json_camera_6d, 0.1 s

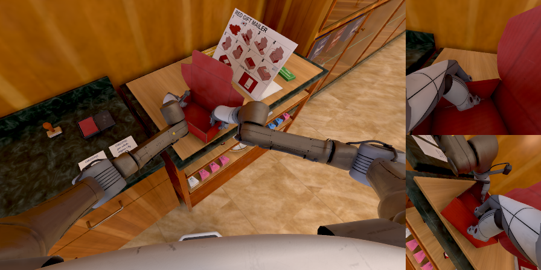R 68 -41 816, -3 35 94, -83 -53 17, 3, tips 17 42 134, 26 61 136, 5 60 134, -12 60 131. L -101 -164 922, 44 -2 90, 76 53 -36, 6, tips 16 -33 134, 25 -53 135, 6 -58 134, -11 -59 130. Base. Head -6 56. Camera 714, 0 -56 -83
{"right": {"position": [0.068, -0.041, 0.816], "rotation": [-0.550, 0.775, -0.310, -0.834, -0.525, 0.168], "gripper": 0.003, "thumb": [0.017, 0.042, 0.134], "index": [0.026, 0.061, 0.136], "middle": [0.005, 0.060, 0.134], "ring": [-0.012, 0.060, 0.131]}, "left": {"position": [-0.101, -0.164, 0.922], "rotation": [0.471, -0.845, -0.253, 0.763, 0.535, -0.363], "gripper": 0.006, "thumb": [0.016, -0.033, 0.134], "index": [0.025, -0.053, 0.135], "middle": [0.006, -0.058, 0.134], "ring": [-0.011, -0.059, 0.130]}, "base": [0.000, 0.000, 0.000], "head": [-0.097, 0.979]}

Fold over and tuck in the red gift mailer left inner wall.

{"right": {"position": [0.069, -0.034, 0.828], "rotation": [-0.548, 0.776, -0.314, -0.836, -0.519, 0.177], "gripper": 0.000, "thumb": [0.023, 0.085, 0.109], "index": [0.020, 0.033, 0.122], "middle": [0.006, 0.049, 0.130], "ring": [-0.012, 0.055, 0.129]}, "left": {"position": [-0.101, -0.158, 0.934], "rotation": [0.424, -0.844, -0.330, 0.770, 0.527, -0.359], "gripper": 0.000, "thumb": [0.016, -0.038, 0.132], "index": [0.024, -0.048, 0.133], "middle": [0.006, -0.058, 0.133], "ring": [-0.011, -0.059, 0.130]}, "base": [0.000, 0.000, 0.000], "head": [-0.097, 0.979]}
